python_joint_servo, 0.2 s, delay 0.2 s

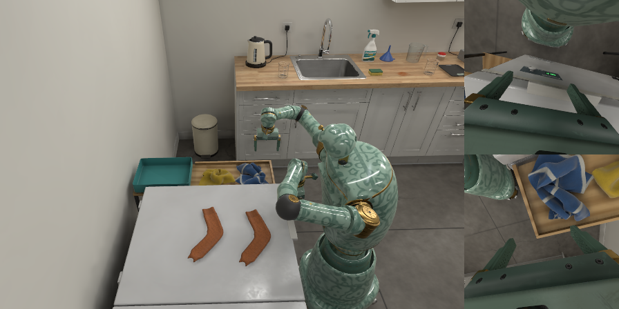R joints 110 80 -71 123 -129 139 -95, 409 -369 162, -1 0 -100, 100 -5 -1, 110. L joints 126 8 -93 124 -95 91 -94, 305 -16 108, -10 0 -100, 0 100 0, 110. Torso joints 182. Base. Camera 633 1057 1238, -2 -79 -61, -100 3 -1
right.servo_j([1.926, 1.395, -1.248, 2.155, -2.257, 2.425, -1.652])
right.gripper.move(0.110)
left.servo_j([2.206, 0.135, -1.631, 2.163, -1.664, 1.589, -1.643])
left.gripper.move(0.110)
torso.move(0.182)
base.move(0.000, 0.000, 0.000)

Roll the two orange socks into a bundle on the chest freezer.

right.servo_j([1.926, 1.397, -1.248, 2.154, -2.257, 2.424, -1.654])
left.servo_j([2.206, 0.134, -1.631, 2.162, -1.663, 1.589, -1.643])
base.move(0.040, 0.085, -0.056)
